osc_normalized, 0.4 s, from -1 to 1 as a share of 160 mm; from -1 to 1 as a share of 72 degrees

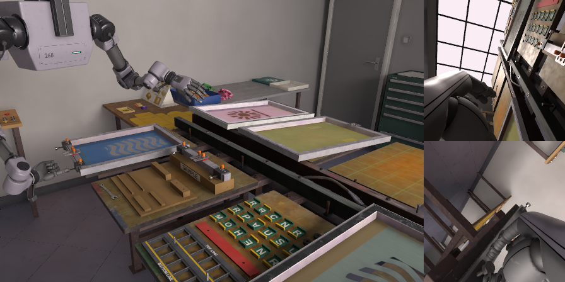R 86 -84 16, 37 93 0, -91 36 -22, 7, tips 12 30 125, 22 59 125, 5 45 62, -12 43 56, -28 40 51. L 427 413 282, 42 53 -74, -90 36 -26, 96, tips 15 12 123, 26 -105 124, 5 -106 125, -16 -106 122, -40 -102 103. Base. Camera 1378 -776 668, -54 76 -36, 81 58 0

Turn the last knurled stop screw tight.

[-0.005, 0.007, -0.020, -0.224, -0.573, 0.001, 0.75, 0.017, -0.030, -0.005, 0.001, 0.036, 0.001, 0.000, -0.014, 0.046, 0.000, -0.020, 0.046, -0.001, -0.007, 0.025, 0.000, 0.000, 0.000, 0.000, 0.000, 0.000, -1.00, 0.000, 0.000, 0.000, 0.000, 0.000, 0.000, 0.000, 0.000, 0.000, 0.000, 0.000, 0.000, 0.000, 0.000, 0.000, 0.000, 0.000, 0.000]
